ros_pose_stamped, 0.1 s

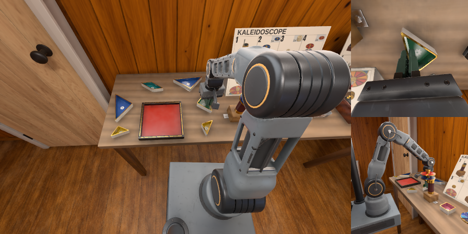R 448 20 34, -1 -1 -100, -19 98 -1, 3. Base. Head 1 57. Camera 10 168 568, 54 1 -84, 2 -100 0
pose: {position: {x: 0.4482, y: 0.0199, z: 0.0342}, orientation: {x: 0.097, y: -0.995, z: 0.003, w: 0.003}}
gripper: {position: 0.0035}
base: {forward: 0.0000, left: 0.0000, turn_left: 0.000}
head: {pan: 0.020, tilt: 0.997}

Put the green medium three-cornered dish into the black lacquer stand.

pose: {position: {x: 0.4472, y: 0.0209, z: 0.0551}, orientation: {x: 0.106, y: -0.994, z: 0.003, w: 0.003}}
gripper: {position: 0.0000}
base: {forward: 0.0001, left: 0.0000, turn_left: 0.000}
